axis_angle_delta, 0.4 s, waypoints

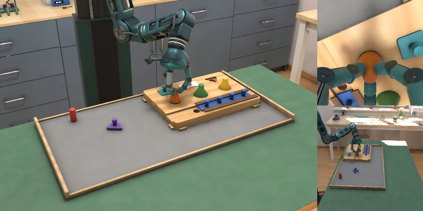R 416 146 88, 0 0 -100, -71 70 0, 16, tips 0 -16 152, 14 8 152, -14 8 152. Base. Camera 1495 -284 699, -82 28 -50, 33 94 -2

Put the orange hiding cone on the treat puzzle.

position: 0.0 0.0 -0.9; gripper: 0.1; thumb: 0.0 1.6 -0.8; index: -2.1 -1.2 -1.3; middle: 2.0 -1.2 -1.2
base: 0.0 0.0 0.0
